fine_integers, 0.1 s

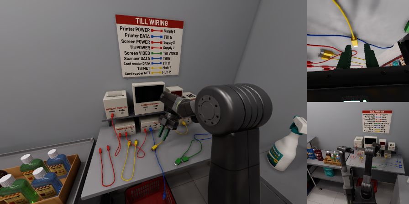R 156 459 992, -49 -9 -87, 18 -98 0, 26. Base. Head 60 24. Camera -123 82 1426, 46 79 -41, 86 -51 0
15569,45913,99181,29767,2767,-7915,2573,0,0,0,10408,4190

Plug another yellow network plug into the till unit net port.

13811,45910,98641,29368,4039,-7898,2573,5,1,2,10385,4203
